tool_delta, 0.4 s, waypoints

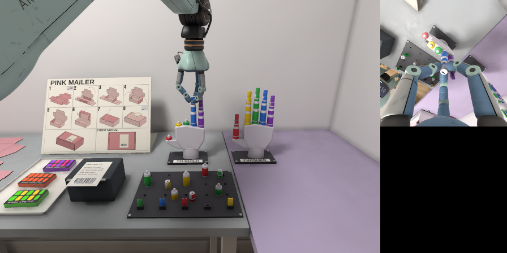R 5 179 715, -4 100 2, 99 4 10, 9, tips 0 -12 145, 12 6 145, -10 6 144. Base. Camera 400, -1 36 93, 100 3 0

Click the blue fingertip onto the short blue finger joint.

R500500506501499499491t500514493i480490488m518489489 B499500500
